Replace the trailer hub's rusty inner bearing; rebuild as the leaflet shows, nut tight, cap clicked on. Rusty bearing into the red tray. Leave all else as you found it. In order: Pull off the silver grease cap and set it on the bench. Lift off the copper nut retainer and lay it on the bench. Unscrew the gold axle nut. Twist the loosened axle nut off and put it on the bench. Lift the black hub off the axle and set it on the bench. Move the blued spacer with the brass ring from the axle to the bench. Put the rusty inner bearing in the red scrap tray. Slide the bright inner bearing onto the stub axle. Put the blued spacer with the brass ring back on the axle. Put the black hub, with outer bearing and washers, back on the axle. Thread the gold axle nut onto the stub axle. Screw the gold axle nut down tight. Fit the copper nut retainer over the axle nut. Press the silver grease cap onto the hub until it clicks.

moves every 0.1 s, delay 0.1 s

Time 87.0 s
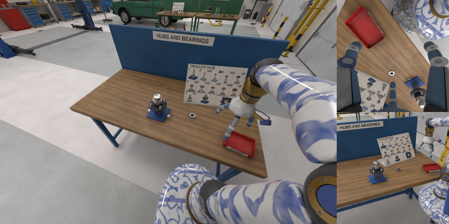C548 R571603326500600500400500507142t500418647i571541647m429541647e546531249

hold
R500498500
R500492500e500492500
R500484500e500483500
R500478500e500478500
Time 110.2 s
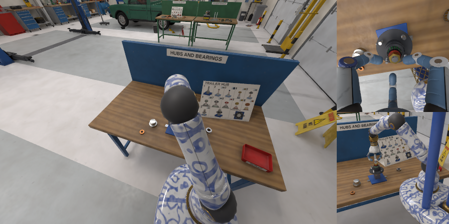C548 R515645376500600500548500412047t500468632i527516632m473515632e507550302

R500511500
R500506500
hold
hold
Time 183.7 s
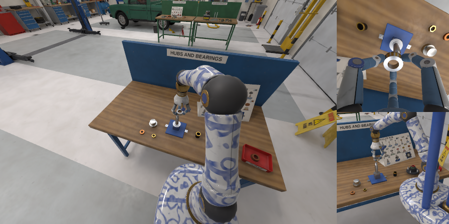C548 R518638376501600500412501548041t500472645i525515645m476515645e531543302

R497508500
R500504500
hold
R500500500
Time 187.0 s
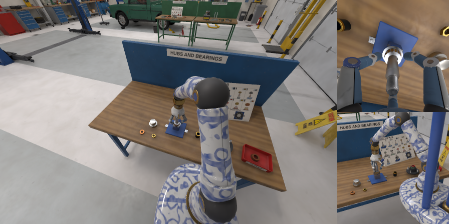C548 R516661376500600500411500545058t500463646i532519646m469518646e529550311

R501455499
R505460498
R511468496
R523480491
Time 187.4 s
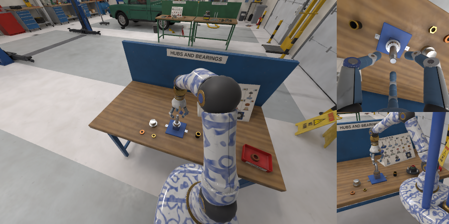C548 R516644376500600501411500545060t500462646i533519647m467519647e530544303

R535492485
R544502481499501500500
R548510479
R547519479
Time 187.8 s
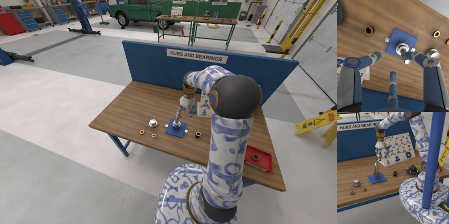C548 R530638370500600500411500546060t500462646i533519647m467519647e536539296

R544527481500501500500
R537536484
R529543487
R520548491500501499500
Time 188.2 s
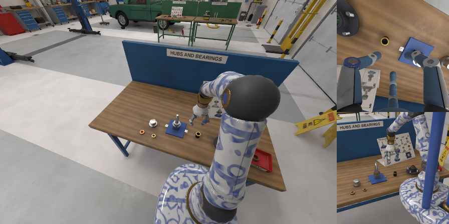C548 R549649362499600500412499547060t500462646i533519647m467519647e541539296

R513548494
R506540497
R502529499
R501518499
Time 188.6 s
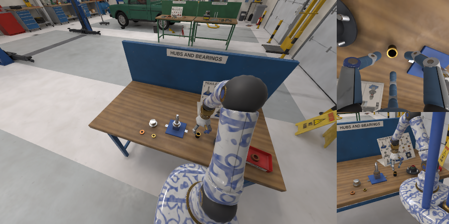C548 R555669359500600500412500547060t500462646i533519647m467519647e545545305

R500510500
R500505500
hold
R500500500
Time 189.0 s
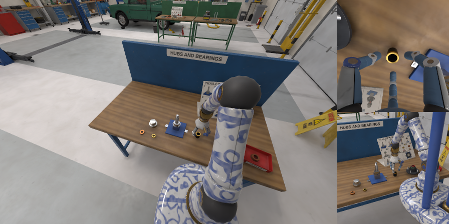C548 R555674359500600500412500547060t500462646i533519647m467519647e546547309

hold
hold
R500509500
R500518500
R501522500
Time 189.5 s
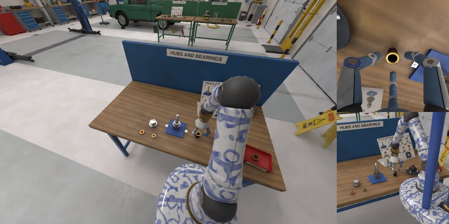C548 R555675359500600500412500547060t500462646i533519647m467519647e546548310

R501520500
R500513499
R500506500
R500502500
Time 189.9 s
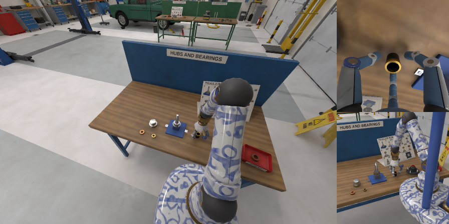C548 R555684358500600500412500547060t500462646i533519647m467519647e547553315

R500501500
hold
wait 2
Rt500505500i495497500m505496500
Rt500511500i490494500m510494500
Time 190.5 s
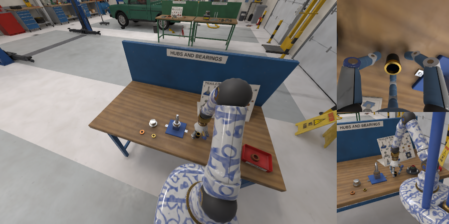C548 R555685359500600500412500547060t500462646i533519647m467519647e547553316

Rt500511500i489494500m511493500
Rt500511501i489494500m511493500
Rt500504499i494496498m506496498
Rt500518493i478487488m522487488
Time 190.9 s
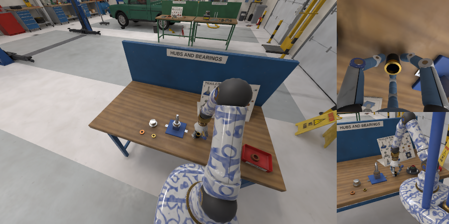C548 R555684359500600500412500547036t500474647i523513647m478513647e547553316

Rt500504500i499499500m502499500
Rt500513495i485491493m515492493
Rt500527486i468482478m531482478
Rt500536475i457475460m542475460
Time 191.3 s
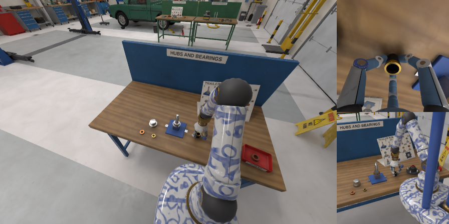C548 R555684359500600500412500547028t500478647i519511646m482511646e547553316

Rt500532479i461478466m538477466
R500499500t500530482i464479471m535479471
R500493500t500527484i466480473m534480473
R500484500i466480474m534480474
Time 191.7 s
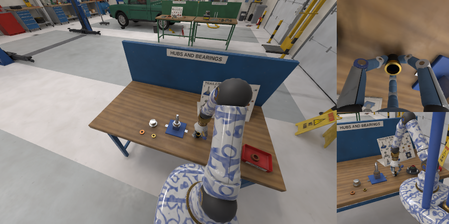C548 R555685359500600500412500547025t500480645i518511646m483510645e547553316

R499472500i467480474m533480474
R498458501t500526485
R494449502e489478470
R490447504
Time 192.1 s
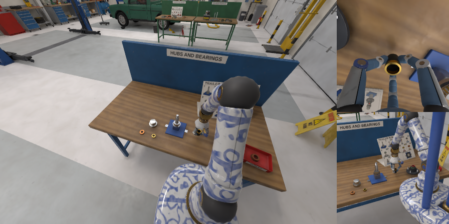C548 R555673359500600500412500547025t500479645i518511646m483510645e545547308

R483447507
R477450511
R470455514
R462462517
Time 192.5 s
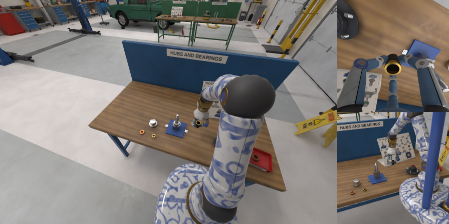C548 R548651362500600501412500547025t500479645i518511646m483510645e541539296

R457471519
R452480521
R453488521
R458495518
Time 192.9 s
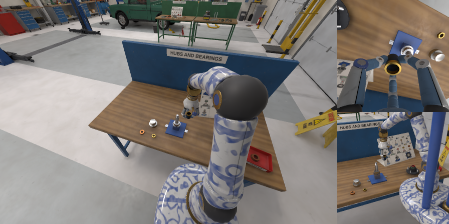C548 R533638368500600500412500547025t500479645i518511646m483510645e535539296

R468502513
R481509508
R491512504
R497509502
